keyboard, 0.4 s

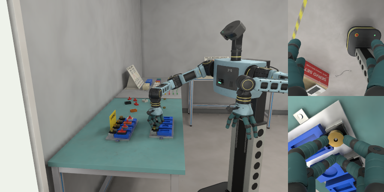R 65 562 1380, 0 100 0, -80 0 60, 20, tips 18 -18 131, 19 18 131, -19 5 127, -19 -5 127. L 434 422 955, 0 100 0, -37 0 93, 112, tips 19 66 131, 19 -66 131, -19 -66 131, -19 66 131. Base. Camera 621, -1 25 97, 100 3 0

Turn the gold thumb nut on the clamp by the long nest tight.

R> d1 s1 e6 x16 thumb 0 -1 1 index 0 1 2 middle 0 2 1 ring 0 -1 1
